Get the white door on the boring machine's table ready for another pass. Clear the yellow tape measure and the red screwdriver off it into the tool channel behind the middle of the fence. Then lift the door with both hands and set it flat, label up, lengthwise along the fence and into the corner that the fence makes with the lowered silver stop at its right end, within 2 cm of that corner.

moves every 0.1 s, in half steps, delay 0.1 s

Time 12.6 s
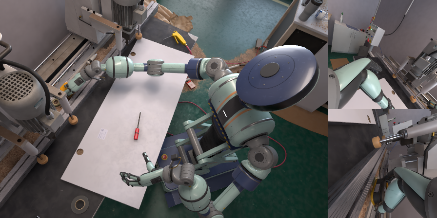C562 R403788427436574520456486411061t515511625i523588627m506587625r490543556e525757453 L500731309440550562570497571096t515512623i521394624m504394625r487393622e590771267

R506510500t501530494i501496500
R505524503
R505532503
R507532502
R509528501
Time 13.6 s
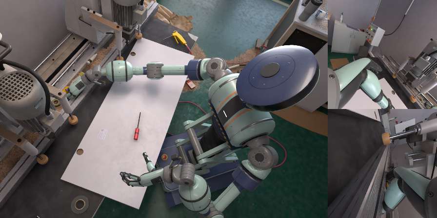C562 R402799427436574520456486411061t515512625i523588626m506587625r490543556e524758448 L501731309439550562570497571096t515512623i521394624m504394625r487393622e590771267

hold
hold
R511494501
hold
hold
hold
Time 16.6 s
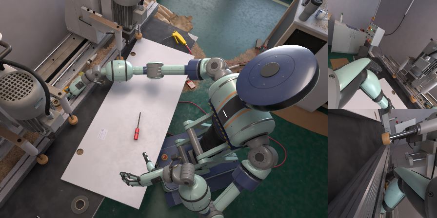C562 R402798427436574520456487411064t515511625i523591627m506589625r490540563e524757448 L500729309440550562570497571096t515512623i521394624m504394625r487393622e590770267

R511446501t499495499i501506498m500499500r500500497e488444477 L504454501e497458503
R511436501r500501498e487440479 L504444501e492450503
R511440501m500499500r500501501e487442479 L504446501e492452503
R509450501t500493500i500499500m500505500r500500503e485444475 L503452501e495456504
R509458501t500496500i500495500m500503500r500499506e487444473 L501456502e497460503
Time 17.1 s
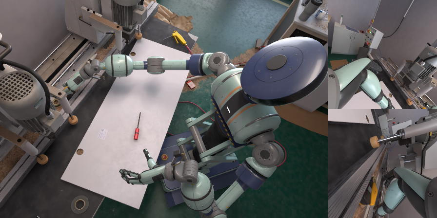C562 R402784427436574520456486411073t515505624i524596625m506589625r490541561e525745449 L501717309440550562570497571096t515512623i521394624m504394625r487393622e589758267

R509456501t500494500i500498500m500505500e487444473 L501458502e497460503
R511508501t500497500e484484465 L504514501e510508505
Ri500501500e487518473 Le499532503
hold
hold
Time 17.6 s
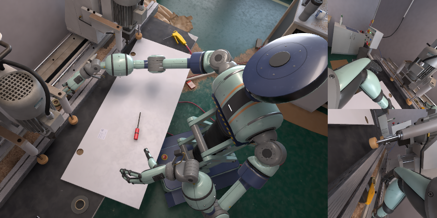C562 R403785427436574520456486411079t515500624i524594625m506594625r490540566e525744449 L501717309440550562570497571096t515512623i521394624m504394625r487393622e591757267

hold
R511490503 L507494502
R511482501e485472473 L504484501e497488503
R509466501e485456473 L500468500e495470504
R509448501e485444475 L501452502e493456504
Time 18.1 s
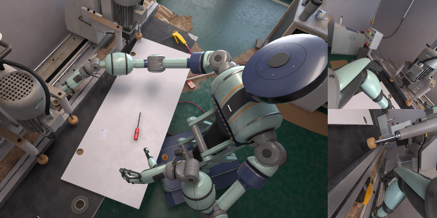C562 R402782427436574520456486411079t515500624i524594625m506594625r490540566e525744450 L501714309440550562570497571096t515512623i521394624m504394625r487393622e589756267

R511440501e486440477 L505442503e491450503
R511446501e485442475 L507448502e492454503
R509454501e484446472 L504458501e497460503
R508460499e486448471 L500462500e497462505
R508458499e486446471 L500458500e497460505
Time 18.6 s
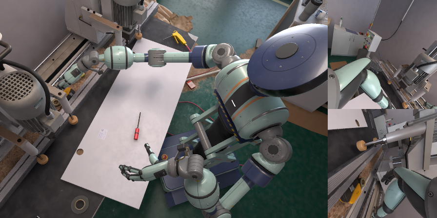C562 R402769427436574520456486411079t515500624i524594625m506594625r490540566e525733450 L501702309440550562570497571096t515512623i521394624m504394625r487393622e588744266

R511456501e486444471 L503458501e499460504
R511464501e485444467 L505466503e506464504
R511480501e485458467 Le506480504
hold
hold
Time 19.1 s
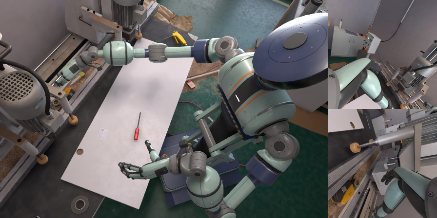C562 R402762427436574520456486411079t515500624i524594625m506594625r490540566e525723450 L501694309440550562570497571096t515512623i521394624m504394625r487393622e590735267

hold
L503494501
R511492501t500502500i500499500m500499500
R521498493493500504500t500506500i500495500m500495500
R533506485486500509500t500509500i500492500m500492500
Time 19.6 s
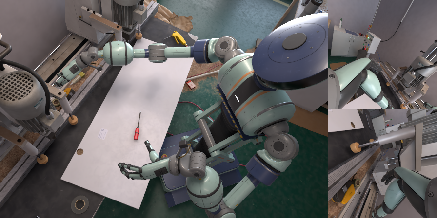C562 R402762427435574520456486411078t515501624i524593625m506593625r490540566e525724450 L501694309440550562570497571096t515512623i521394624m504394625r487393622e590735267

R552516474474500517500t500506500i500490500m500490500
R572520463461502523500t500505500i500495500m500495500
R589524458453504524500t500505500i500495500m500495500
R598520453449506525500t500506500
R602520453450510521500t500500501i500499500m500499500
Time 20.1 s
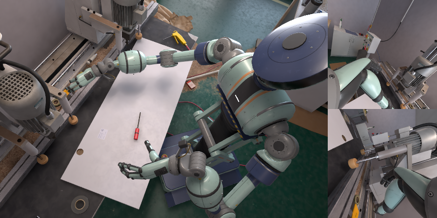C562 R418767417424564500461453421057t515511624i524582625m506582625r490540566e541741457 L500694309440550562570497571096t515512623i521394624m504394625r487393622e590735267

R602520453451514516500t500501500
R603514455451518510500i500499500m500500499
R604512457451520504500i500499500m500499500
R603508461453524497500
R603506461454524490500e576526481
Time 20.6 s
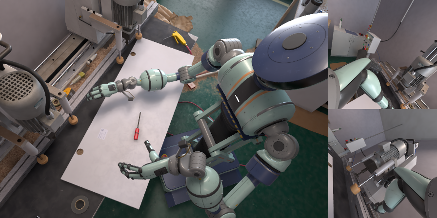C562 R443772405416553485458421456054t515513624i524581625m506581625r490540566e570763449 L500694309440550562570497571096t515512623i521394624m504394625r487393622e590735267

R602502464459524484500e551506525
R598504465463524477500e537502523
R598508465464524468500e531502511
R599508463466522461500e529504499
R597506463470516455500
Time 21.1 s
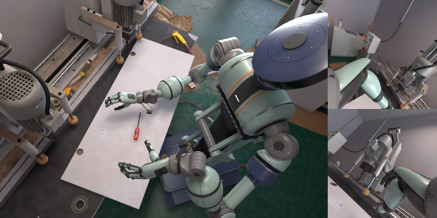C562 R469774395425564483436423497053t515513624i524581625m506581625r490540566e589766453 L500694309440550562570497571096t515512623i521394624m504394625r487393622e589735267

R595508464473512452500
R592508467477506449500
R589510468478502446500
R583510470482496447500e478498499
R578510470484490451500
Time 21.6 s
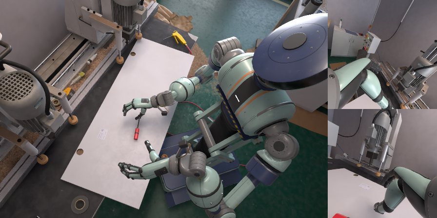C562 R497778384462587468407466517053t515513624i524581625m506581625r490540566e597766453 L501694309440550562570497571096t515512623i521394624m504394625r487393622e589735267

R562508477487488460500
R542506486491490472500
R523502492495494485500
hold
hold
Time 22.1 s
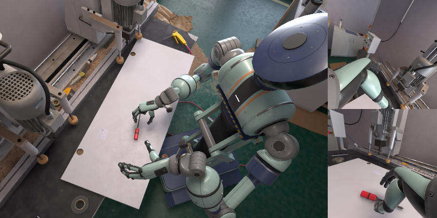C562 R507780380485590460401488512053t515513624i524581625m506581625r490540566e596765455 L501694309440550562570497571096t515512623i521394624m504394625r487393622e590735267

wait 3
R501500502
hold
hold
R499506496i500499500m500499500
R494516487t500504500i500496500m500496500
R490528476500502500500t500505500i500498500m500498500
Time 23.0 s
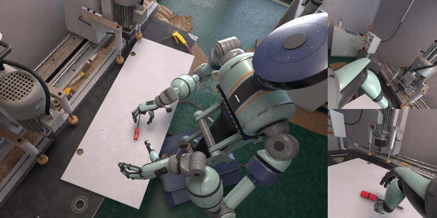C562 R506781379484590460401488512053t515513624i524580625m506580625r490540566e595766454 L501694309440550562570497571096t515512623i521394624m504394625r487393622e590735267

R485538467t501515498i499493499m500493498r500501498
R484544465500502500500t500501500i500498500m500498500r500501500
R486542471500502500500t500505500i500496500m500496500
R492538482t499495501i500501500m500502501r500499501
R497530491i500501500m500501500
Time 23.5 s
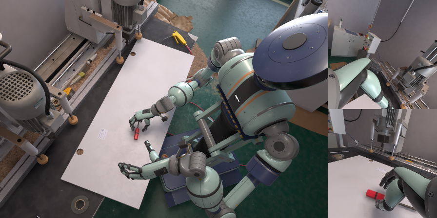C562 R502792371484590460402489513038t515521624i524575625m506574625r490541566e594768446 L500694309440550562570497571096t515512623i521394624m504394625r487393622e590735267

R501522496t500496500
R501514497
hold
hold
Rt500501500i500499500m500499500
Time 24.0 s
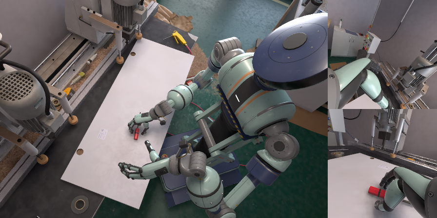C562 R501796370484590460402489513043t515518624i524576625m506576625r490540566e594768445 L501694309440550562570497571096t515512623i521394624m504394625r487393622e590735267

Rt500505500i500495500m500495500
hold
Ri500495500m500495500
Rt499503500i500496500m500496500
Rt499503500i500496500m500496500
Rt499503500i500496500m500496500
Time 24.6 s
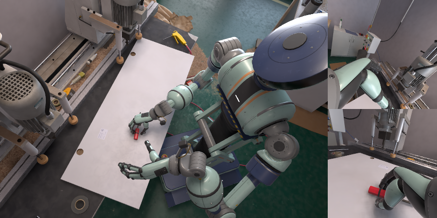C562 R501796370484590460402489513030t516524624i523568625m506568625r490540566e594768445 L501694309440550562570497571096t515512623i521394624m504394625r487393622e590735267

Rt499503500i500496500m500496500
Rt499504500i500495500m500495500
Rt499504500i500495500m500495500
Rt499504500i500495500m500495500
Rt500504500i500495500m500495500
